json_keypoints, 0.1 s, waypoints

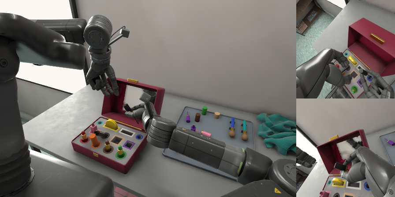R 493 -3 152, 18 90 -40, 98 -20 0, 6, tips 15 33 124, 15 62 125, 7 45 62, -10 43 56, -22 42 51. L 477 56 235, -3 -39 -92, -36 -86 37, 30, tips 15 -24 124, 24 -69 126, 6 -69 125, -10 -41 64, -22 -40 58. Base. Camera -7 -254 559, 80 29 -53, 34 -94 0
{"right": {"points": [471.8, -111.2, 200.1, 480.8, -0.8, 152.0, 505.8, -5.9, 151.9], "thumb": [14.9, 32.9, 124.2], "index": [15.4, 62.1, 124.8], "middle": [6.8, 44.9, 62.4], "ring": [-10.0, 43.0, 55.7], "little": [-21.7, 41.5, 51.0]}, "left": {"points": [480.6, 102.1, 345.9, 467.7, 34.1, 244.7, 485.7, 77.0, 226.0], "thumb": [14.8, -24.4, 124.3], "index": [23.8, -69.5, 125.6], "middle": [6.4, -69.4, 125.2], "ring": [-10.1, -40.9, 63.8], "little": [-21.7, -40.3, 58.2]}, "base": [0.0, 0.0, 0.000]}

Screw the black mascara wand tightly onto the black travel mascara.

{"right": {"points": [472.0, -110.5, 201.0, 483.5, -0.7, 152.9, 503.1, -4.6, 152.8], "thumb": [15.2, 42.8, 121.3], "index": [17.5, 53.5, 122.2], "ring": [-10.3, 42.5, 55.8], "little": [-21.1, 40.7, 51.3]}, "left": {"points": [495.0, 106.5, 315.6, 482.2, 23.0, 226.5, 500.6, 63.6, 200.7], "thumb": [14.8, -24.0, 124.3], "index": [24.4, -69.8, 126.0], "ring": [-10.1, -40.9, 65.4], "little": [-21.8, -39.3, 59.5]}, "base": [-0.2, -0.4, 0.000]}
